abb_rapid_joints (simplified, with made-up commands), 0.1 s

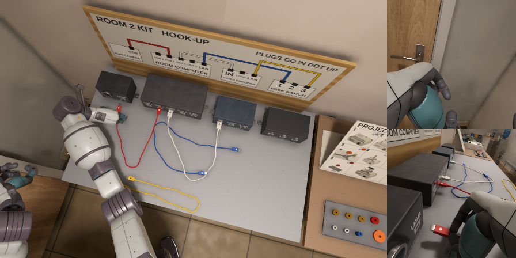R joints 47 -8 -4 59 -42 -114 141, 756 -228 30, 25 -24 -94, -73 -68 -2, 0, tips 24 47 133, 28 67 135, 9 54 87. L joints 32 29 -39 134 -9 -100 115, 607 105 273, 61 -38 -69, -53 -85 0, 14, tips 24 -34 134, 26 -82 136, 9 -55 93. Torso joints 556. Base. Camera 244 -382 1160, 25 -12 -96, -42 -91 0
T_ROB_R: MoveAbsJ [47.3,-7.9,-4.3,59.2,-41.8,-114.0,141.0], v10, fine, tool0;
T_ROB_R: g_MoveTo 0.0;
T_ROB_R: Set_thumb [24.1,46.9,132.8];
T_ROB_R: Set_index [27.6,67.5,135.0];
T_ROB_R: Set_middle [8.7,54.0,87.3];
T_ROB_L: MoveAbsJ [32.4,29.3,-39.3,133.8,-9.5,-99.5,114.9], v10, fine, tool0;
T_ROB_L: g_MoveTo 14.0;
T_ROB_L: Set_thumb [24.2,-33.8,133.6];
T_ROB_L: Set_index [26.1,-81.9,135.5];
T_ROB_L: Set_middle [8.7,-54.5,93.1];
Set_torso [555.6];
Set_base [0.0,0.0,0.0];

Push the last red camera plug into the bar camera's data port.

T_ROB_R: MoveAbsJ [47.7,-6.9,-5.5,58.5,-39.6,-113.8,141.8], v60, fine, tool0;
T_ROB_R: Set_thumb [24.8,49.6,131.8];
T_ROB_R: Set_index [28.5,64.9,134.0];
T_ROB_R: Set_middle [8.7,54.1,86.9];
T_ROB_L: MoveAbsJ [32.3,29.4,-39.2,133.8,-9.4,-99.5,115.0], v10, fine, tool0;
T_ROB_L: g_MoveTo 13.4;
T_ROB_L: Set_thumb [24.1,-33.2,132.7];
T_ROB_L: Set_middle [8.6,-54.7,93.0];
Set_base [0.2,-0.1,0.0];
